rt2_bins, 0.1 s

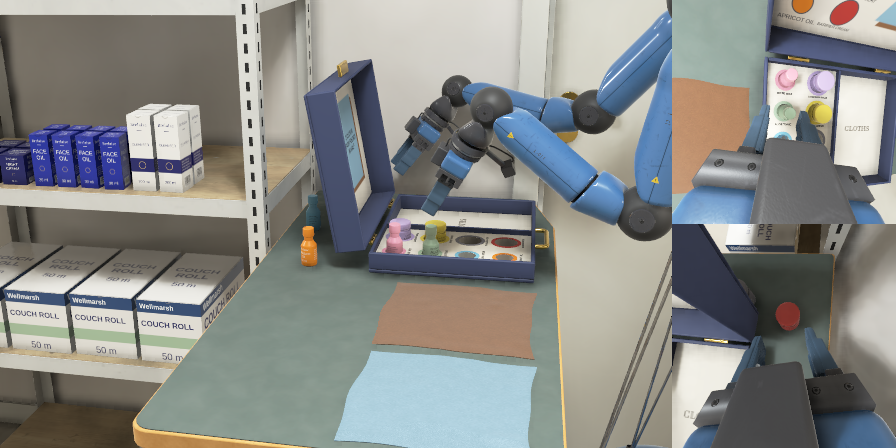R 745 -182 101, 55 29 -79, 47 -88 0, 58. L 521 205 149, 49 -6 -87, 11 -98 14, 40. Base. Camera 1 1694 661, 42 -85 -33, -90 -43 -2

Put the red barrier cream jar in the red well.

0 132 129 127 128 128 128 98 131 134 129 119 129 134 147 128 128 128
